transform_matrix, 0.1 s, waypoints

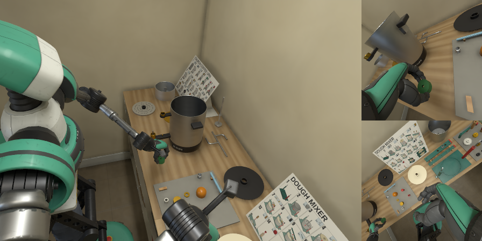R 377 -339 467, 5 79 -61, 48 -56 -68, 30, tips 15 24 125, 24 69 125, 6 69 125, -10 40 66, -22 39 60. L 415 161 117, 2 0 -100, -81 -58 -1, 32, tips 15 -22 124, 24 -69 125, 7 -69 125, -10 -42 57, -22 -41 51. Base. Camera 215 -615 1034, 27 72 -64, 95 -30 6
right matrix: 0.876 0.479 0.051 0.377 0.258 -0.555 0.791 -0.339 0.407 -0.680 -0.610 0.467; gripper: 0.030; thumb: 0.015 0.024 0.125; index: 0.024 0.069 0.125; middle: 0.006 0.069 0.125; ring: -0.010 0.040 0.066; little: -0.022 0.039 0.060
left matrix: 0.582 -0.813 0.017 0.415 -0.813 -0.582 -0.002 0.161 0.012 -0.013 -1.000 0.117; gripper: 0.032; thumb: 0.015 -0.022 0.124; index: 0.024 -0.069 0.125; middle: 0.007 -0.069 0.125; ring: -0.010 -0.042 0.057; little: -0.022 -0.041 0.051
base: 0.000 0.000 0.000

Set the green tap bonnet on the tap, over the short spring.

right matrix: 0.876 0.478 0.055 0.377 0.254 -0.556 0.792 -0.339 0.409 -0.680 -0.609 0.467; gripper: 0.029; ring: -0.010 0.040 0.065; little: -0.021 0.039 0.060
left matrix: 0.753 -0.657 0.015 0.384 -0.657 -0.754 -0.005 0.286 0.015 -0.006 -1.000 0.160; gripper: 0.018; thumb: 0.017 -0.039 0.120; index: 0.023 -0.062 0.123; middle: 0.006 -0.061 0.122; ring: -0.010 -0.042 0.056; little: -0.022 -0.042 0.050
